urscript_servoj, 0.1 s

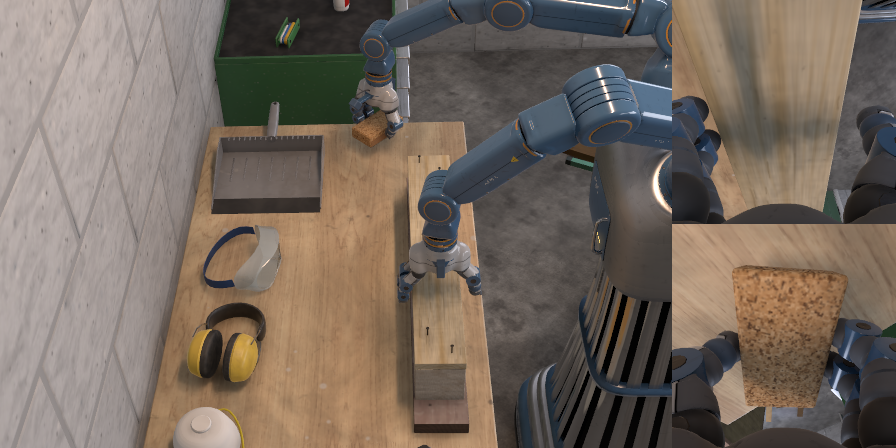R joints 6 76 -29 45 13 56 25, 632 -314 65, 4 3 -100, 71 -70 0, 57, tips 0 -40 116, 15 40 118, -15 40 117. L joints 15 46 4 91 -34 43 13, 518 274 133, 0 0 -100, -100 0 0, 108, tips 0 66 116, 15 -65 118, -15 -64 118. Torso joints 334. Camera 597 1490 1426, 6 -73 -68, -100 -3 -5
servoj([0.1080, 1.3201, -0.5023, 0.7778, 0.2243, 0.9744, 0.4355]) # right
rq_move(128) # right
set_thumb([0.000, -0.040, 0.116]) # right
set_index([0.015, 0.040, 0.118]) # right
set_middle([-0.015, 0.040, 0.117]) # right
servoj([0.2653, 0.8104, 0.0735, 1.5968, -0.5955, 0.7497, 0.2327]) # left
rq_move(15) # left
set_thumb([0.000, 0.066, 0.116]) # left
set_index([0.015, -0.065, 0.118]) # left
set_middle([-0.015, -0.064, 0.118]) # left
set_torso([0.334])

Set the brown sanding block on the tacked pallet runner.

servoj([0.0912, 1.2788, -0.5056, 0.8062, 0.2187, 0.9925, 0.4368]) # right
rq_move(160) # right
set_thumb([0.000, -0.030, 0.114]) # right
set_index([0.015, 0.031, 0.116]) # right
set_middle([-0.015, 0.032, 0.116]) # right
servoj([0.2650, 0.8112, 0.0735, 1.5957, -0.5954, 0.7503, 0.2328]) # left
rq_move(14) # left
set_thumb([0.000, 0.067, 0.116]) # left
set_middle([-0.015, -0.065, 0.118]) # left
